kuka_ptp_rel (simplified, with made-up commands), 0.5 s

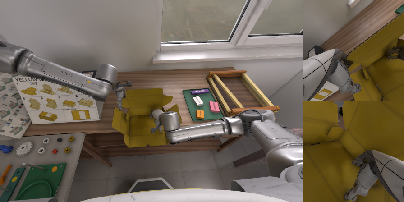R joints 41 41 -87 117 3 -67 82, 496 -59 17, 2 0 -100, 94 34 2, 92, tips 10 -4 133, 26 104 136, 6 104 134, -11 105 131. L joints 92 52 -113 122 60 -55 100, 551 128 159, -36 0 -93, -93 1 36, 61, tips 12 -12 134, 25 -89 136, 6 -90 135, -11 -91 131. Torso joints 808. Base. Camera 128 -5 701, 63 -5 -78, -8 -100 0

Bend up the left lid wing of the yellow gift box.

R: PTP_REL {A1 -0.02, A2 0.02, A3 -0.01, A4 0.06, A5 -0.05, A6 -0.04, A7 0.01}
R: GRIP(89.3)
L: PTP_REL {A1 -0.45, A2 6.23, A3 -0.83, A4 2.39, A5 -2.17, A6 1.27, A7 -3.85}
L: GRIP(78.6)
L: SET_thumb({thumb_x -0.8, thumb_y 8.2, thumb_z 0.0})
L: SET_index({index_x 0.6, index_y -13.6, index_z -0.5})
L: SET_middle({middle_x 0.0, middle_y -8.2, middle_z 0.0})
L: SET_ring({ring_x 0.1, ring_y -8.7, ring_z 0.0})
